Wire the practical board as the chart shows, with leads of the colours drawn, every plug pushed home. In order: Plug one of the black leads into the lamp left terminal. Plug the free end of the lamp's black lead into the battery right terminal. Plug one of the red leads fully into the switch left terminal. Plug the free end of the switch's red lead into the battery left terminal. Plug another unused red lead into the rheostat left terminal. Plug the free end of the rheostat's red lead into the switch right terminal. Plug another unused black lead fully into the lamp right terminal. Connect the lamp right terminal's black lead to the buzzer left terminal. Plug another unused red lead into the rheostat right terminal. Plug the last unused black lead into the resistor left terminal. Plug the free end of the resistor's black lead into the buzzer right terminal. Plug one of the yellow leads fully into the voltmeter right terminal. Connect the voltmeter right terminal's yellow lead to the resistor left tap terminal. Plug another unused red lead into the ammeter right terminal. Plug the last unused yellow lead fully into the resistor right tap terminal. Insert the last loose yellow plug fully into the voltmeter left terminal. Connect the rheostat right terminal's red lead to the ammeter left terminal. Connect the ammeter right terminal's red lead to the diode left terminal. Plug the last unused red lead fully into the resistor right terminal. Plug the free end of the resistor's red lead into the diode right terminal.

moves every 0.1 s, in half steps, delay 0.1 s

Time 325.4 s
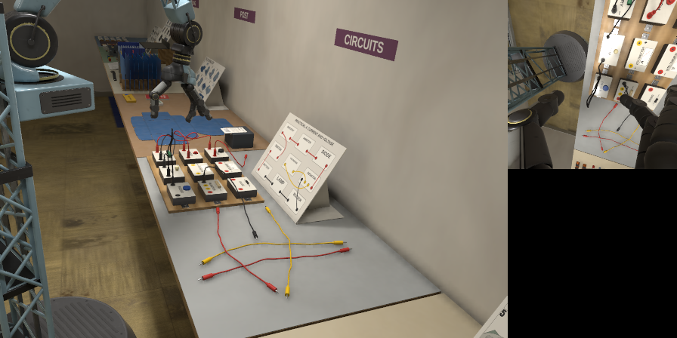C523 R435596601487598487586518548101t500437676i530624657m500561678r470625657e404427573

hold
hold
hold
R507504495502494501500t500501500m500496500
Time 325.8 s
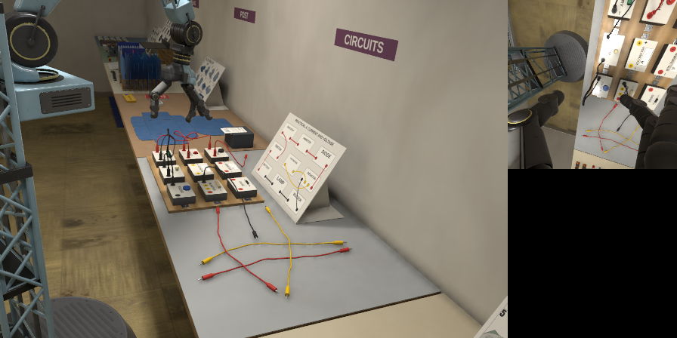C523 R435596601487598487586518548101t500437676i530624657m500561678r470625657e404427573

R513510490503486503500t500504500m500493500
R524518481507474504500t500508500m500490500
R534526474511464506500t500511500m500489500
R544530466514454509500t500509500m500488495
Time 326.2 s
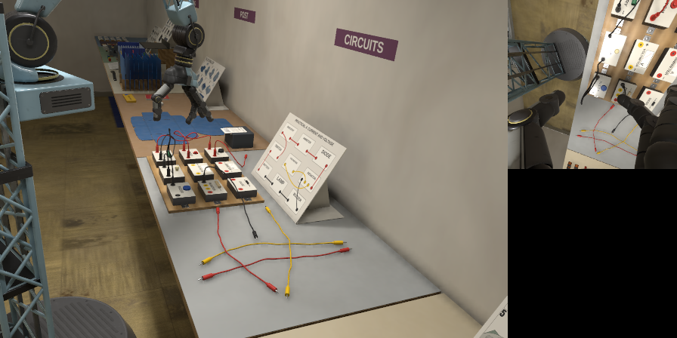C523 R438599598487598488578517560088t500442676i530624657m500553678r470625657e410429570

R550532461515446510500t500507500m500488490
R553526458514444509500t500506498m500489485
R553518458515442507500t500508493m500490487
R553510458513442506500t500510488m500491492
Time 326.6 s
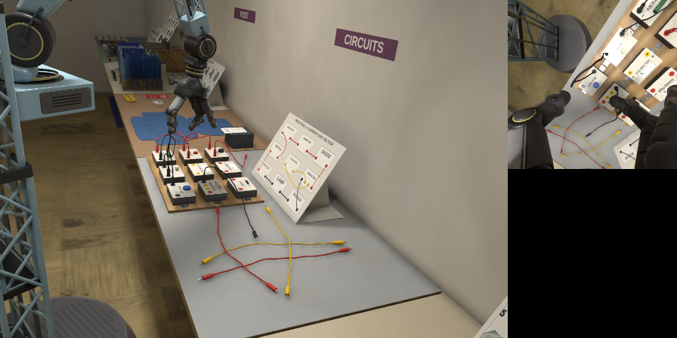C523 R449605590484598492547515587063t500450675i530624657m500537665r470625657e423434558

R553506458512442505500t500511485m500490497
R554502459509442505500t500511488m500490499
R553502461507442504500t500509493m500495500
R552500460503442503500t500506497m500495500e527518455
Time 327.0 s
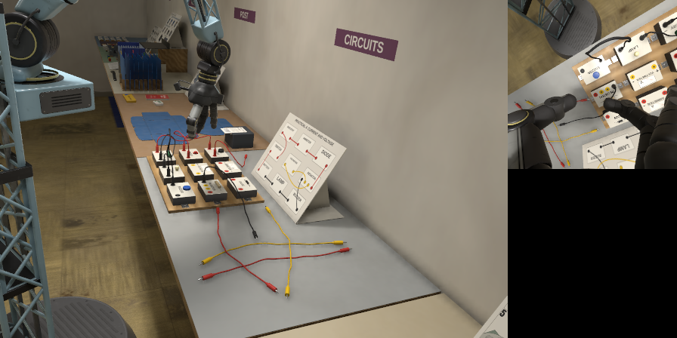C523 R460606581483598493505508599037t500465659i530624657m500525660r470625657e431438547

R550500461502442501500t500505500m500496500e523516462
R552500462499442502500t500504501
R552502462496442502500t500504501
R551502464492444504500t500506500
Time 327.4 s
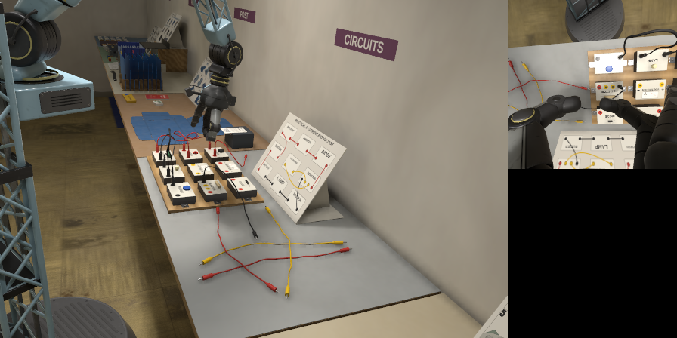C523 R471606573485598486463507593027t500471658i530624657m500521660r470625657e435442540

R548500464489444504500
R549500465486444504500t500501500
R548502467483446504500t500502499i500498501m500494498r500498502
R547504469479446506500t500501500i500501499m500499500r500500499
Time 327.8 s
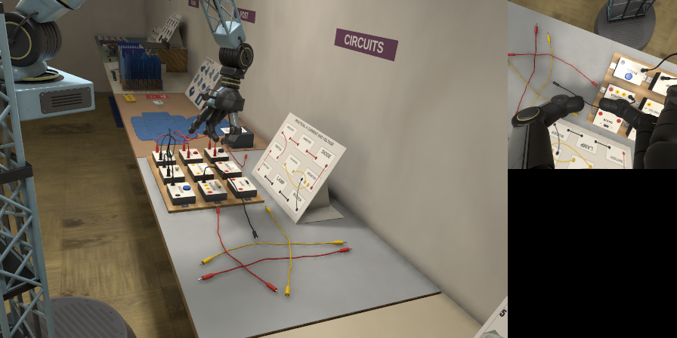C523 R482606564490596474428511569023t500475658i530624657m500521660r470625657e439446540

R545506467478446508500i500501499m500499500r500499500
R545514467475448511500t500502500m500503501r500501499
R542526468473450511500r500503497
R543544470470452511500r500503497
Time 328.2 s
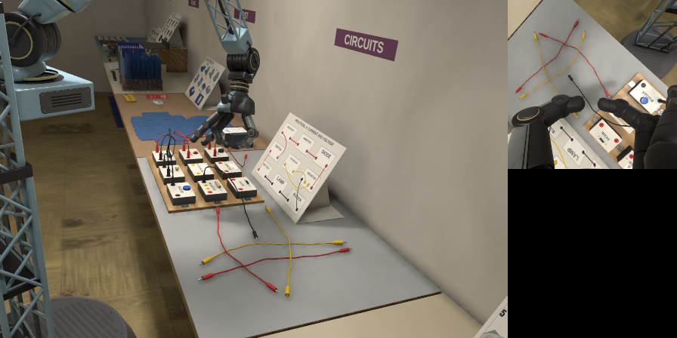C523 R492608557496590456407513534020t500476658i530625657m500519660r470621660e445453545

R543562470469454513500r500504496e550576549
R540584471467456514500r500503497e559596551
R540600471469460516500r500503497
R535608477469464516500
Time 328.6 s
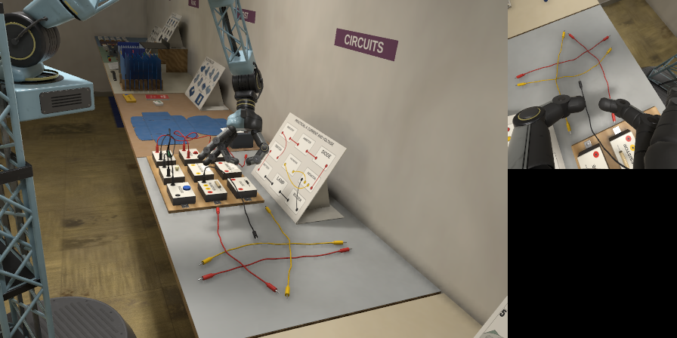C523 R501622550504578438400505500021t500477658i530625657m500521660r470620661e457472555

R531610479470468514500
R524610481474474512500r500503497e541626554
R520608482480478512500r500503497e534622541
R516594487485484509500r500503497e523604535
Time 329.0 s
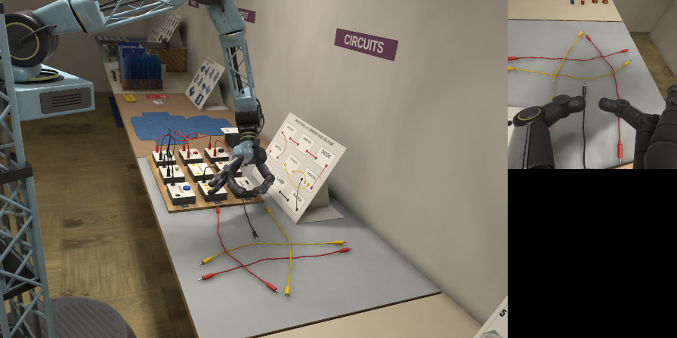C523 R507645545509566425403490479020t500477658i530625657m500521660r470618663e466498565

R510574490489490504500r500503497e514582527
R504548498494494501500r500504496
R498530499
R500512500r500506495
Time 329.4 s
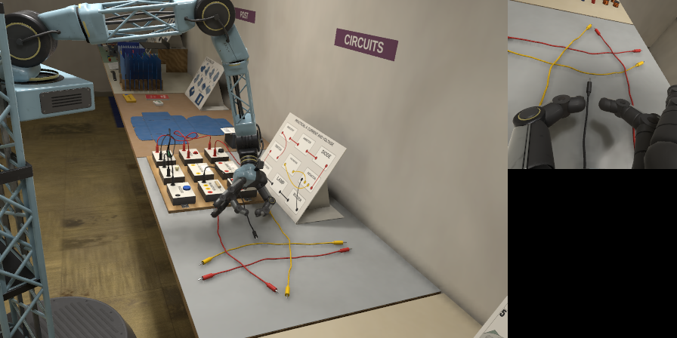C523 R510658543511561421405484474020t500477658i530625657m500521660r470615665e468510569

hold
hold
R500500500500500500500r500505496
Rr500505496
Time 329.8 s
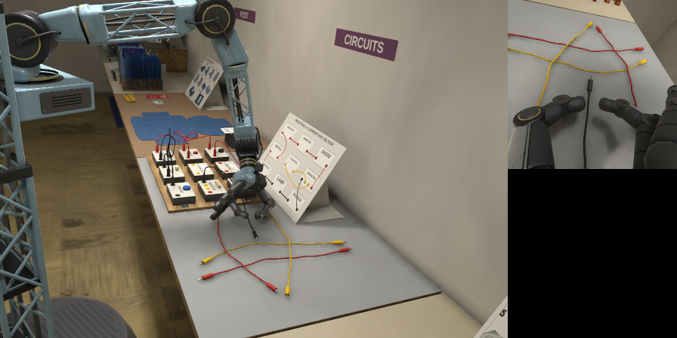C523 R510659543512561422405485474020t500477658i530625657m500521660r470619662e469511569

R501502496r500505496
R502506488r500504496
R505510475500502500500r500503497
R510514466500504500500
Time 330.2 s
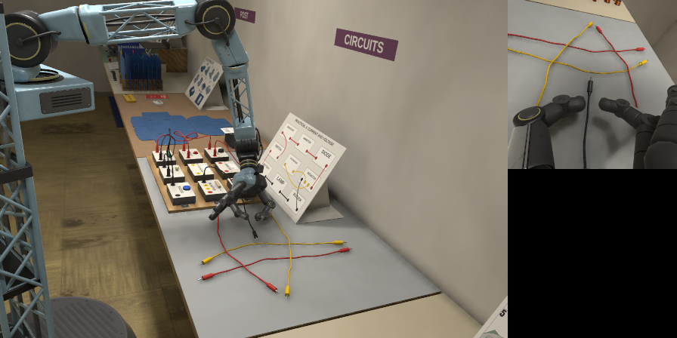C523 R510661541511561421405485474020t500477658i530625657m500521660r470623658e469512568

R511518462500504500500
R509522464500504500500
R507522472
R505522481500502500500
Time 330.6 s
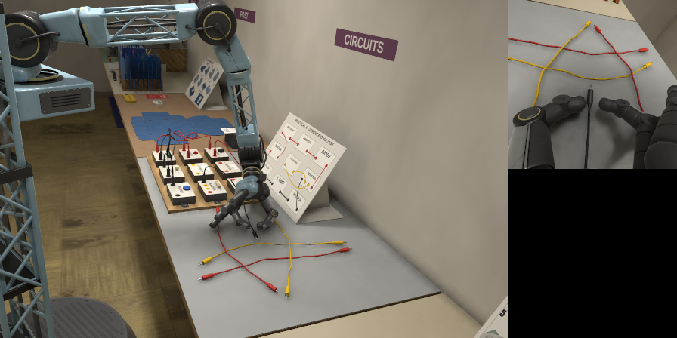C523 R512665533509561421404485477020t500477658i530625657m500521660r470624657e471516564

R502518491
R501512498
R500512500e502510494
Rt500499501e503510490
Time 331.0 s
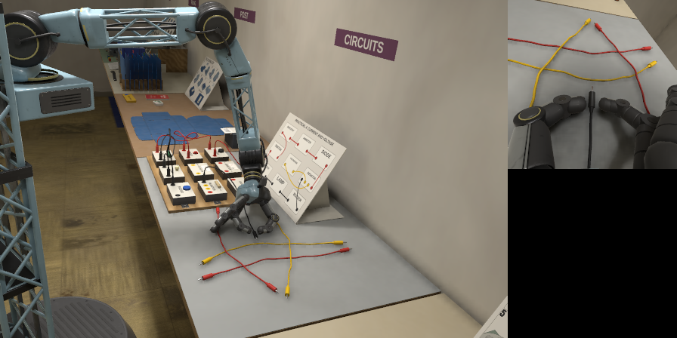C523 R513667532510561421404486478019t500479657i530625657m500521660r470625657e471518564

R497510500t500498502
Rt500497502
Rt500499502m500499500
Rt500503502m500495500
Rt500504501
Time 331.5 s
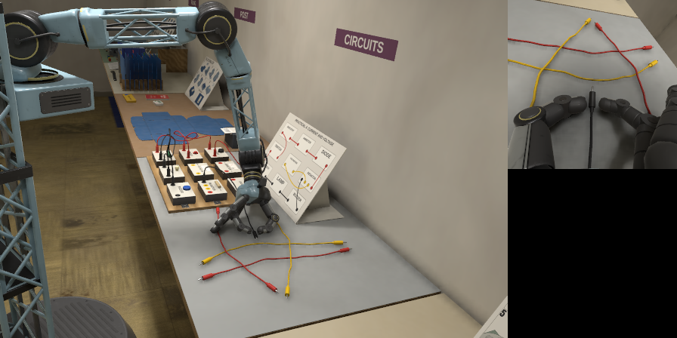C523 R513667532510561422403487478018t500479657i530625657m500520660r470625657e471517563

Rm500495500
Rt500503501m500495500
Rt500503501m500495500
Rt500504501m500495500
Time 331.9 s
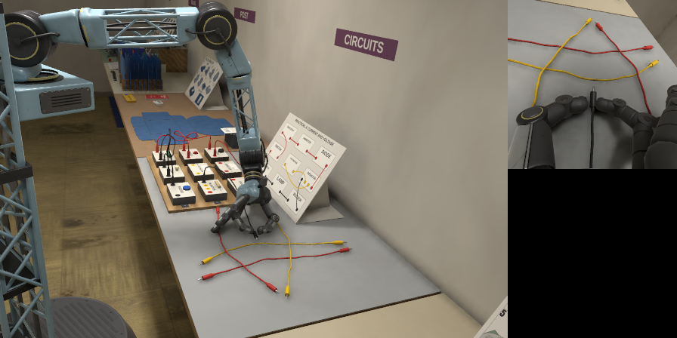C523 R513667532510561422403487478009t500482657i530625657m500514660r470625657e471518563

Rt500504500m500495500
Rt500504500m500501500
Rt500504498i500498502m500492496r500498502
Rt500510494i500493506m500482489r500493506
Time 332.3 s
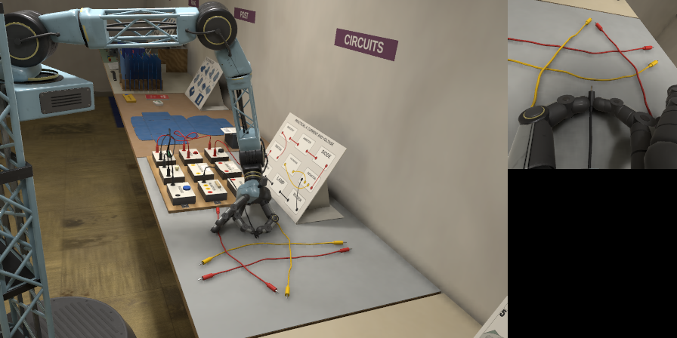C523 R513667532510561421404486478005t500484658i530624657m500512661r470625657e471518563

Rt500515490i500493506m500474482
Ri500492506m500474482r500493506
Ri500492506r500492506
Ri500492506m500473482
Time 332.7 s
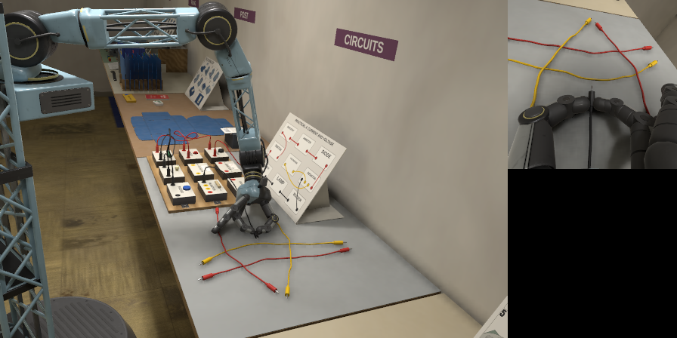C523 R513667532509561421404485478004t500484658i530616664m500511661r470622660e471518563

Rt500516490i500492505r500492506
Ri500492505m500473481r500492506
Rt500517490i500492505
Ri500492505r500492506
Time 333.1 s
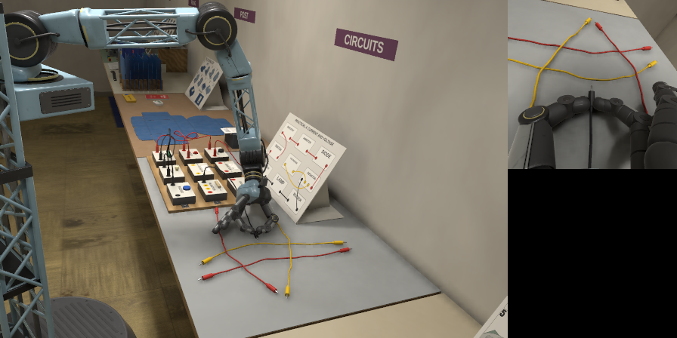C523 R513667532509561421404485478004t500484658i530607670m500511661r470619661e471518562

Ri500492504
hold
hold
Ri500496501r500492506
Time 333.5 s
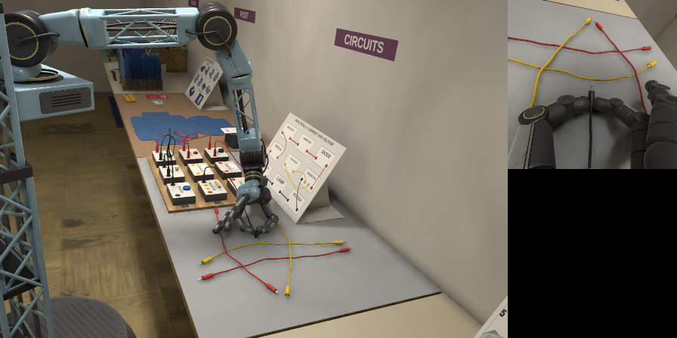C523 R513667532508561421404485478004t500484658i530598675m500511661r470619662e471518562

hold
hold
hold
hold
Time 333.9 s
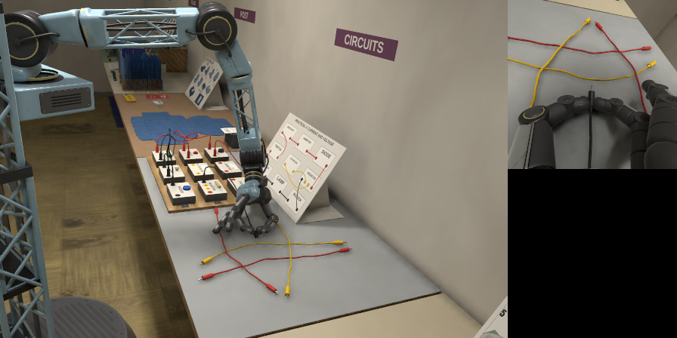C523 R513667532508561421404484478004t500484658i530594676m500511661r470618662e471518562

R497502497
R494490498501498498500
R490464497504498498500
R483436496510496498500m500472480r500492505e489416478
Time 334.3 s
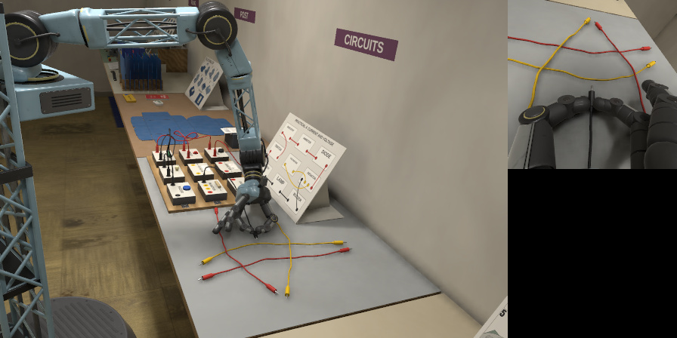C523 R512665532509562422404485477004t500484658i530594676m500511661r470614666e471513562

R470420496515494497500t500516490m500474482r500492505e488394439
R463416495521494497500t500514492i500500501m500477485r500492505e481382422
R457420493527492496500t500516490m500473481r500492505e469374428
R448426494531492497500t500517489m500472480r500492505
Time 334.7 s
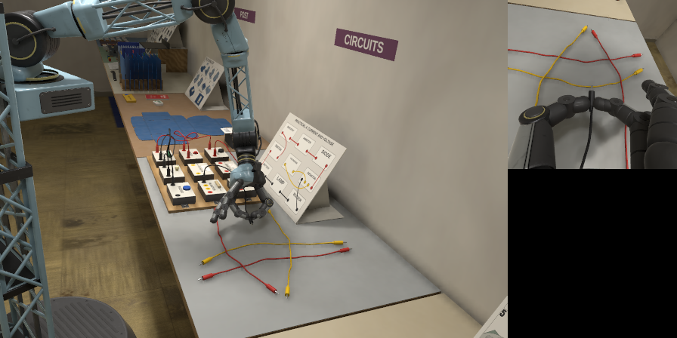C523 R506649531514571431405490471004t500484658i530595676m500511662r470604672e466489549

R440434492534490497500r500494503
R431448487541488498500
R418462487547488500500i500500499r500499500e441400402
R414474488547488500500r500498500e444420392
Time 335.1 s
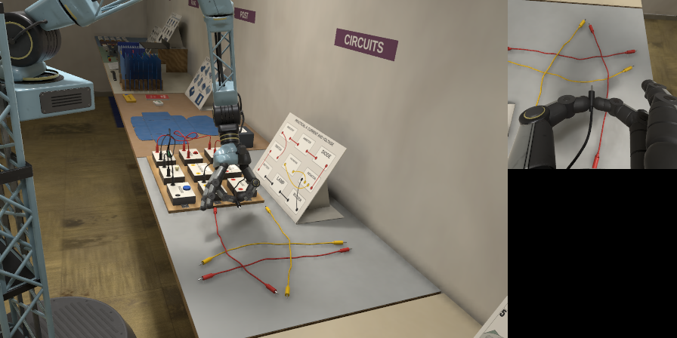C523 R493637530522586453408502462004t500484659i530594677m500511662r470597676e455465534

R421486495543488504500e453446394
R430494500539488506500e460466397
R431496508540488507500e462474401
R425498529547486515500e462482399
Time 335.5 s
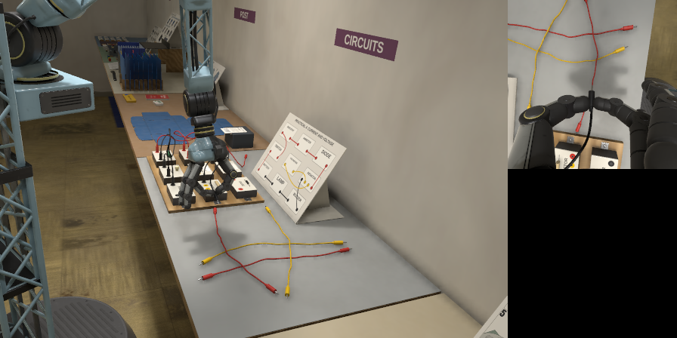C523 R476634530523596482411513456004t500484659i530594676m500511662r470595676e446456513

R421500549552484522500e467494411
R434504567550484528500e487500463
R445506576545486530500e510502529
R462508575537488528500e527506577
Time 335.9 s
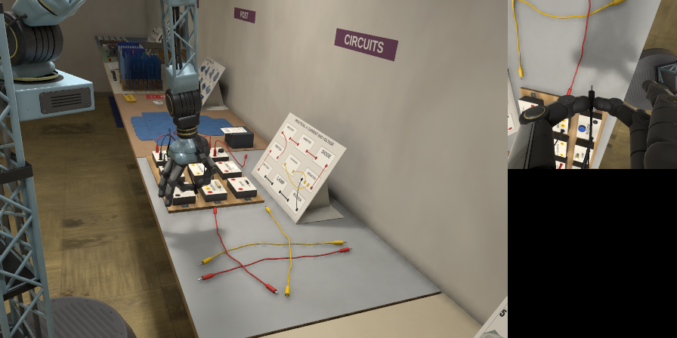C523 R460634542507598516414514451004t500484659i530594676m500511662r470595676e443456505

R471510564530488527500e536512592
R470512555524488528500e538524580
R469520557525490529500e544542563
R464532566529488534500e556570551
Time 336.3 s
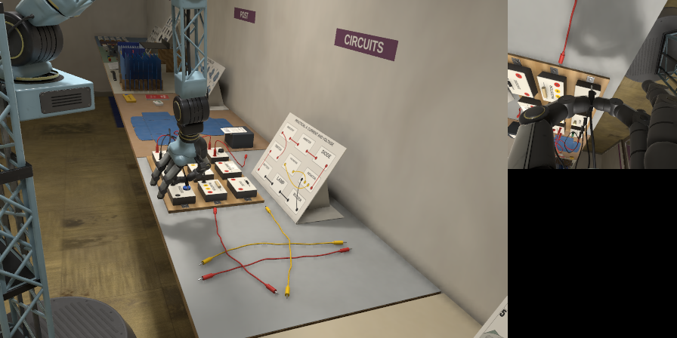C523 R453636556487592536415508447004t500484659i530594676m500511662r470595676e450460520

R465542567530486535500
R471546554524490530500
R481540536516494518500
R490528518508496509500t500516489i500500501m500474481r500499501
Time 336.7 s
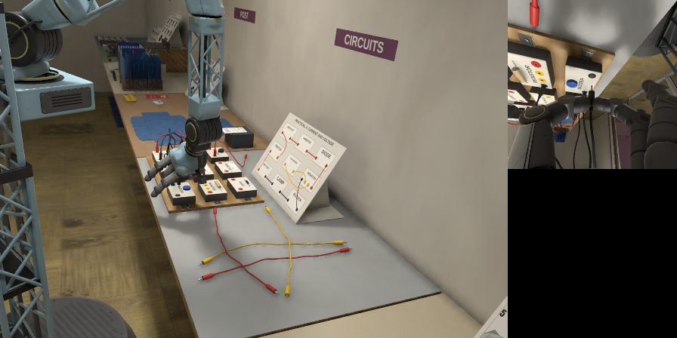C523 R445644569464579550419500442004t500484659i530594676m500511662r470595676e461477526

R496518507t500513492i500498501m500479486r500497502
R499508502502500501500t500510494i500496502m500484490r500495502
Rt500509495i500497501m500485491r500497501
Ri500501500r500499500
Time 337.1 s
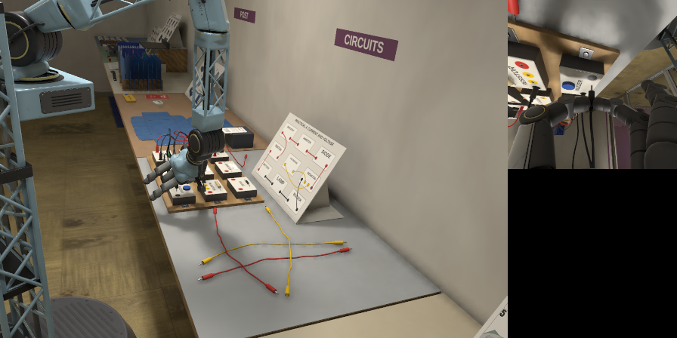C523 R444647570461576551420499440004t500484659i530592677m500511662r470592677e463480526

Rr500502499
hold
hold
hold
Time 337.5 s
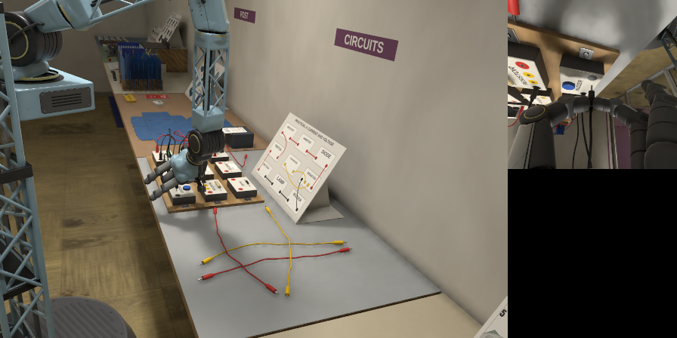C523 R445647570461576551420499441004t500484659i530594677m500511662r470593677e463480526

hold
hold
hold
hold
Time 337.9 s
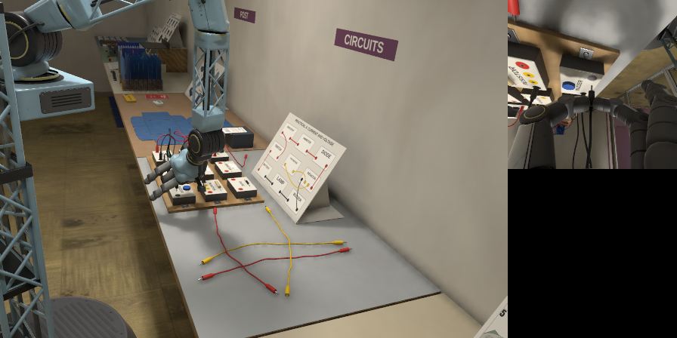C523 R445647570461576551420499441004t500484659i530594677m500511662r470593677e463480526

hold
R505504494i500501499r500502500
R510508488
R508510491
R501508496497500500500
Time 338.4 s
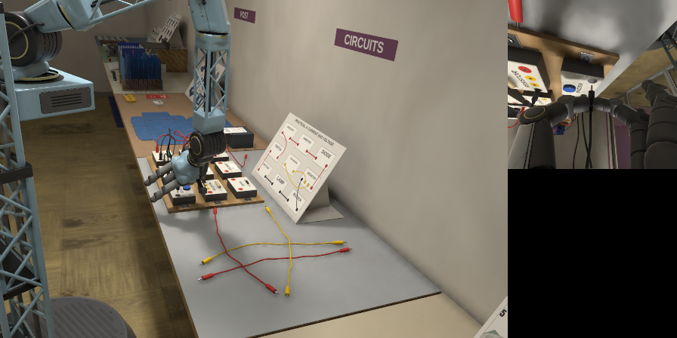C523 R446649568461576551420499441004t500484659i530594676m500511662r470595677e463481525

hold
hold
R500500500
hold
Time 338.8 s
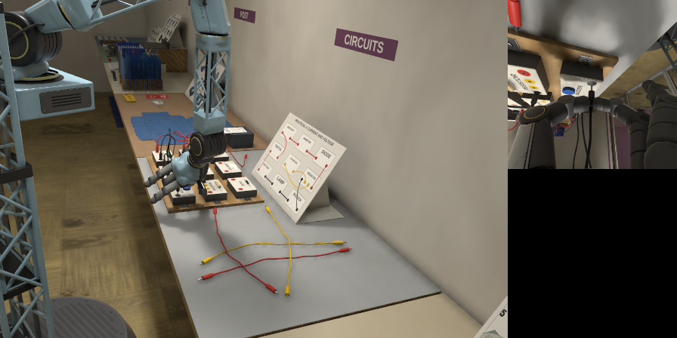C523 R446649568461577551420498441004t500484659i530595676m500511662r470595677e463481526

hold
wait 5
R500506500
R500512500
R500514500
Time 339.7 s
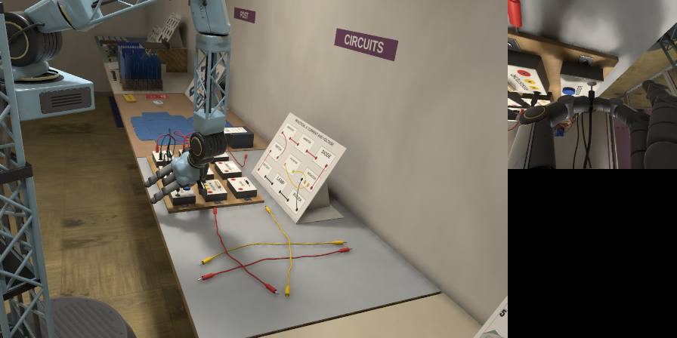C523 R446650568461577550420498441004t500484659i530595676m500511662r470595677e464483526

R500510500
Rt500510493m500483489
Rt500512492m500480487
Rt500514491m500478485
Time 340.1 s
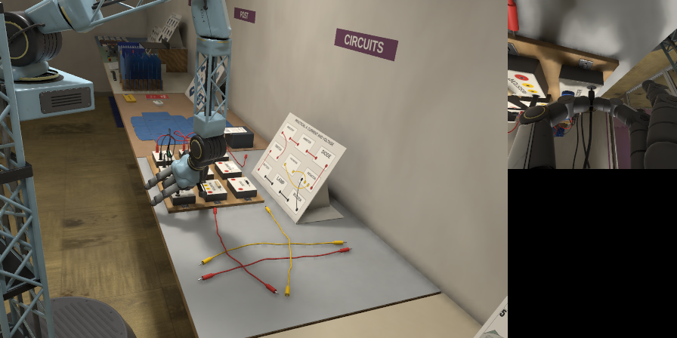C523 R446652568461577551420498441004t500484659i530595676m500511662r470595677e464484526

Rt500515490m500476483
Rt500517489m500474481
Rt500515490m500476483r500499500
Rt500517489m500474481
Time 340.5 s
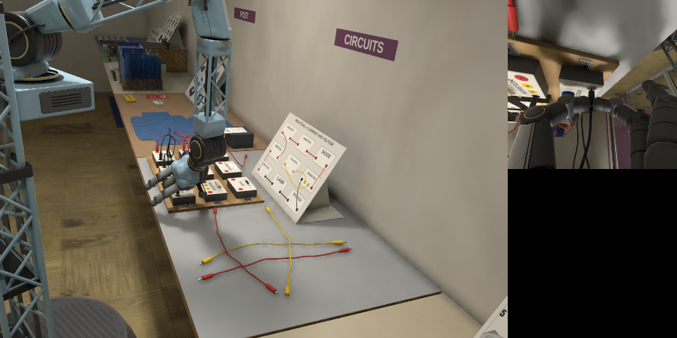C523 R446652568461577551420498441004t500484659i530595676m500511662r470595677e464484526

Rm500473480
R500502500t500516490i500499501m500475482
R500504500t500517489m500473480
R499510502
R499514502
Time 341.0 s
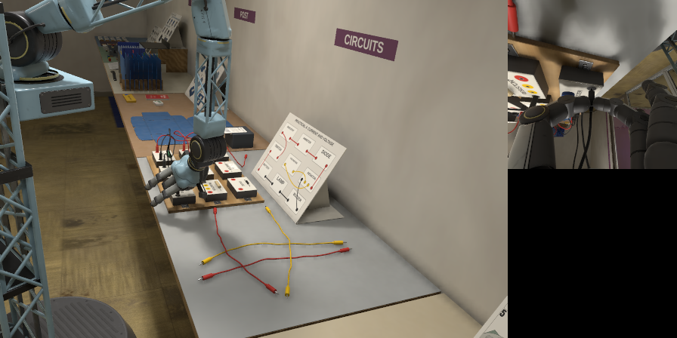C523 R446652568461577551420498441004t500484659i530594677m500511662r470594677e465484526

R499516502
R499518502
R497516503
R499514502
